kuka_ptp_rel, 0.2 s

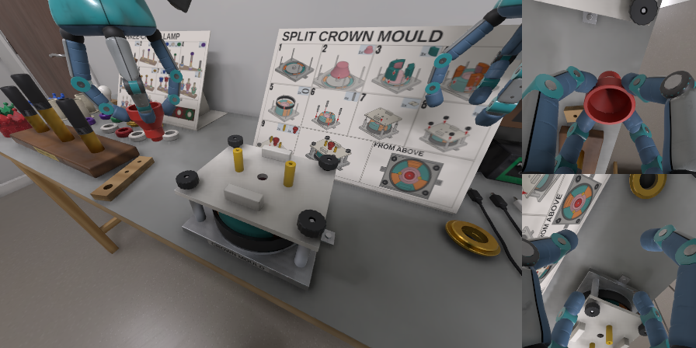R joints 65 67 -52 125 -88 98 110, 370 -257 191, 0 -1 -100, -77 63 0, 70, tips 0 -41 123, 42 0 123, 0 42 123, -42 0 123. L joints 110 52 -105 115 -73 63 -73, 393 151 177, -1 -1 -100, -86 -52 1, 33, tips 0 23 122, 22 0 122, 0 -23 122, -24 0 122. Torso joints 495. Base. Head 0 38. Camera 163 0 251, 78 0 -62, 0 -100 0

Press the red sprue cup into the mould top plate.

L: PTP_REL {A1 2.16, A2 -7.02, A3 2.65, A4 -2.93, A5 2.68, A6 1.19, A7 3.66}
L: GRIP(17.9)
